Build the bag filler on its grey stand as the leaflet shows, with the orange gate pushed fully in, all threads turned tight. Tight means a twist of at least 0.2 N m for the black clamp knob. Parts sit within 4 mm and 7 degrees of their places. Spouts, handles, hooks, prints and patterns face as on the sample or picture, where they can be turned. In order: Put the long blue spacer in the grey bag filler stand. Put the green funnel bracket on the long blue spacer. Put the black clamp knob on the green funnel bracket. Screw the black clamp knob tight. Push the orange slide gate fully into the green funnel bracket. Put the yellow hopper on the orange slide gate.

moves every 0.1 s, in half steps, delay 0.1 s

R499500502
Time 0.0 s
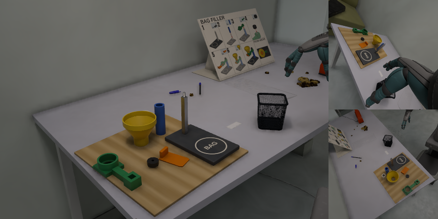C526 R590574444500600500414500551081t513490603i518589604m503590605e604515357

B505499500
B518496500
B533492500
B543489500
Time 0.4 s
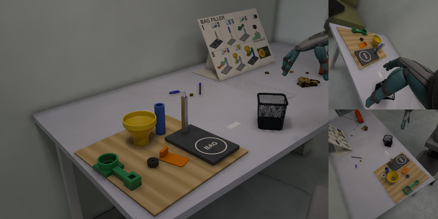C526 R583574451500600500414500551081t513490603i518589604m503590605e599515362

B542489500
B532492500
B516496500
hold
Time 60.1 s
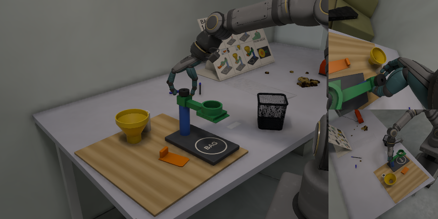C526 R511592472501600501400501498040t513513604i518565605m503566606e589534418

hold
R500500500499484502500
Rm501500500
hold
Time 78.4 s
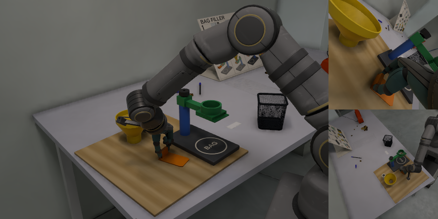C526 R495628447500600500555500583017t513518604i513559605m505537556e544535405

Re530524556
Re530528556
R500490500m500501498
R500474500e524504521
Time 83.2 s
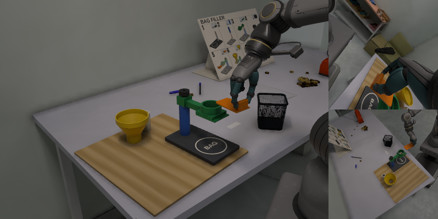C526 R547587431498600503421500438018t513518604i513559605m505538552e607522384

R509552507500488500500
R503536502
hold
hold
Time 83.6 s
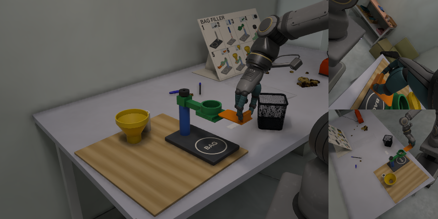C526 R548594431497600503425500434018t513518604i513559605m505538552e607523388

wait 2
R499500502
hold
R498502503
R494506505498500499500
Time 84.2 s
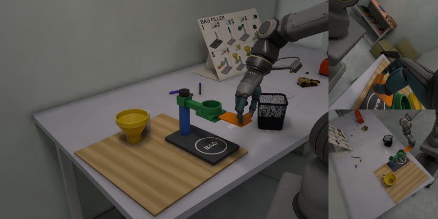C526 R548595431497600503425500434018t513518604i513559605m505538552e607523388

R491510508497500498500
R487510513495500496500
R486510515
R485506516
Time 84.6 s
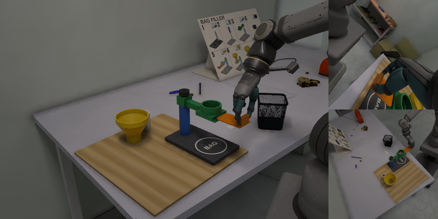C526 R547596433499600501425500434018t513518604i513559605m505538552e605523391

R485504516502500501500
R485502516
R484502518
R482502519t499515497i502483495
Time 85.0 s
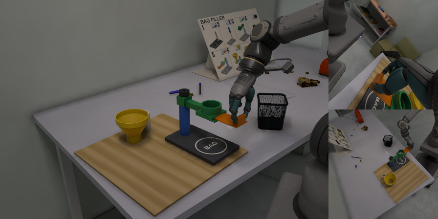C526 R544597435498600501425499434018t515518604i513559605m505538552e605524394

R482502519503502502500
R482502519
R487502517
R489502514
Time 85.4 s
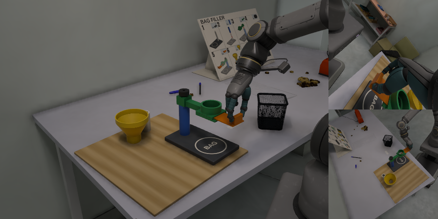C526 R543597437498600502424500434018t516518605i514558605m505538552e604524396

hold
Rt497516496
hold
R496500505
hold
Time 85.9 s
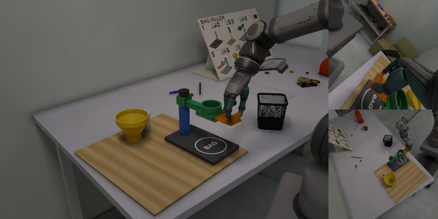C526 R542597438497600502424500435018t515518605i514558605m505538552e604525397

R495500506
R493500509
R489500514
R487500517
R484502521
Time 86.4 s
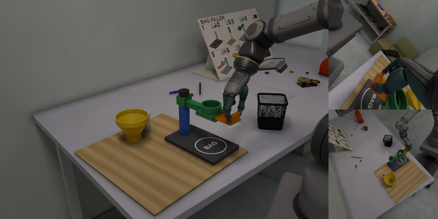C526 R541597439497600502424500435018t515518605i514558605m505538552e604525398

R482502524
R480502525502498501500
R480502525t496516496
R482502524
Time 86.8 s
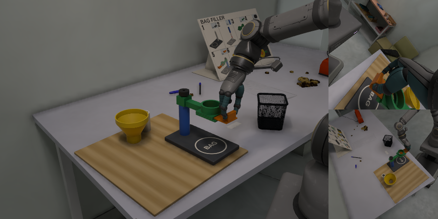C526 R539597442497600502425500434018t515518605i514558605m505538552e603527401

R481502521
R482500519
R487500517
hold
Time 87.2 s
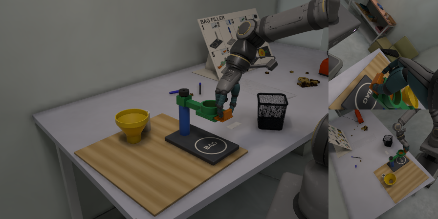C526 R537597444497600502425499434018t514518605i514558605m505538552e602528404

hold
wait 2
R492502507
R490502510
hold
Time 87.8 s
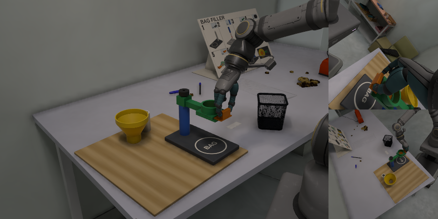C526 R537597444497600503425500434018t514518605i514558605m505538552e602528405

hold
hold
hold
hold
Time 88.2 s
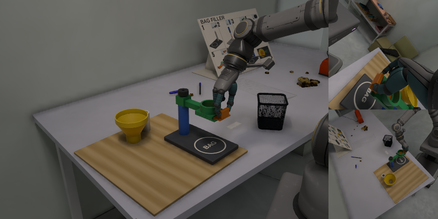C526 R536597445497600503425500434018t514518604i513558605m505538552e602528405

R496500505497500498500t498512498i501487497
R496500505495500494500t499504499i500496499
R496500505493500492500t500499500i500501500
R496502505492500494500t500499500i500501500
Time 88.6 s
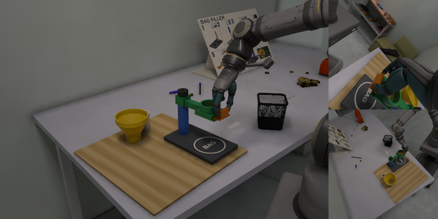C526 R536597446500600500425500434020t514516605i513560605m505538552e601529407

R498502503494500495500t500498500i500502500
R496498502t500498500i500502500
R497488500497500498500t499495500i500506500m500500502
R496472502498502499500t499490500i500511500m500499505e489490491
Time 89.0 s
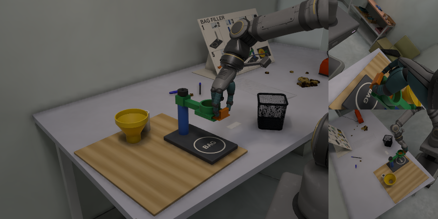C526 R536596446502600498425500434024t514514605i513563605m505538553e600529408

R488448506497510498500t500489500i500513500m500498506
R477430513498520496500t500492500m500499506
R463436522496532495500m500500505
R454452527495542494500
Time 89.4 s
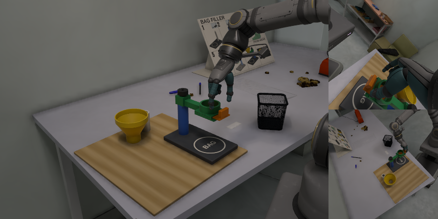C526 R533588447503600496420500440039t513504605i513575605m505536560e597527406

R447476532493548492500
R444494533493550492500m500500501
R443504534493550492500
R443508534493550492500
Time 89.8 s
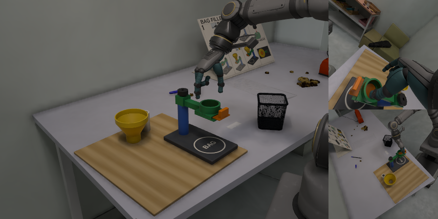C526 R525585452506599492407502462040t513503605i513575605m505536562e593527408

R443510534495552494500
R443510534496552492500
R443512534496552492500e461498508
R445510536495550491500e460500509
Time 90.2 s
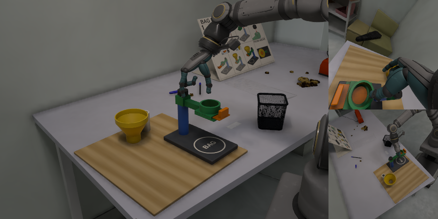C526 R515587458508599486401507492040t513503605i513575605m505536562e588527410

R445512536493550492500e459502511
R445510536495550494500
R444510533494550495500
R444510533494552495500e468514518
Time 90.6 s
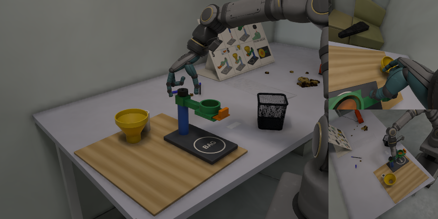C526 R507589463507598480402511518040t513503605i513575605m505536562e581528412

R446510534494552495500e473518522
R445512536492552497500e473522525
R445510536491550498500e469522524
R443510534491550498500e467522523
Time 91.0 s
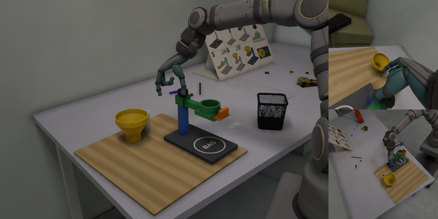C526 R499590467504597475410514541040t513503605i513575605m505536562e577531415

R446510534491550498500e466524521
R446512534492552501500e466524521
R447512532492552501500e462526519
R447512532490552503500e461528518
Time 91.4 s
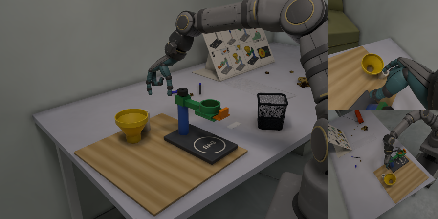C526 R491592472497595470424517563040t513503605i513575605m505536562e571535419

R447512532490552503500e458530518
R447512532490550503500e454532517
R447510532490550503500e452536516
R447510532490550503500e448538515
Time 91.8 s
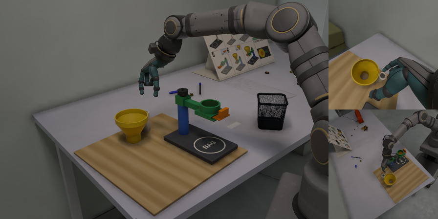C526 R482594477487593467443521580040t513503605i513575605m505536562e565540422

R449512534492552501500e445542513
R447514532492552501500e440550512
R447524532492550501500e437558509
R451532530490548503500e435564508
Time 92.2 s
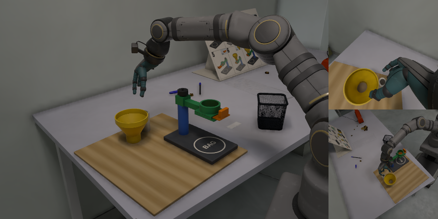C526 R474596482478592467466525591040t513503605i513575605m505536562e556547424

R460544525492540501500e447562507
R471548518494530501500e462552506
R483540509e481534505
R492526507e494520505
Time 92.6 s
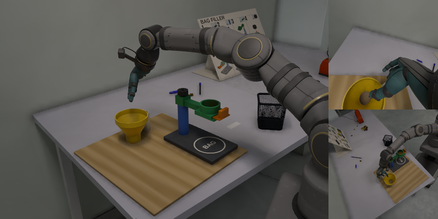C526 R468603485471590468484529594040t513503605i513575605m505536562e549556425

hold
hold
hold
hold
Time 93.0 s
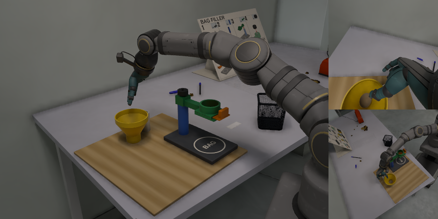C526 R468604486471590468484528595040t513503605i513575605m505536562e548557425

hold
Rt500498500i500502500m500500504
Rt500494500i502507500m499502518
Rt500490499i503511499m498519535
Rt500489499i504511499m498547538
Rt500492499m499546525
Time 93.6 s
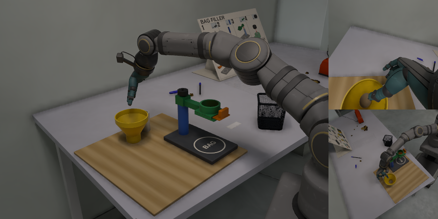C526 R468604486471590468484528595055t513496604i515584605m504544589e548557425

Rm500532509
Rm500517500
hold
R500500500t500502501i500498501m500498499
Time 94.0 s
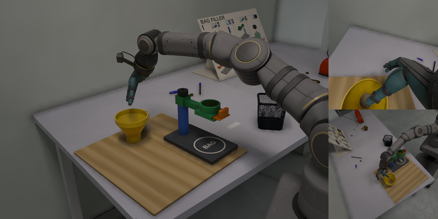C526 R468604486471590468484528595081t513490603i517589604m503587606e548557425

R500506500t500507501i500492501m500490499
R500514500t500511501i500488501m500489500
R500528500t500511501i500488500m500488500e508512509
R500538500t500509500i500489499m500488500
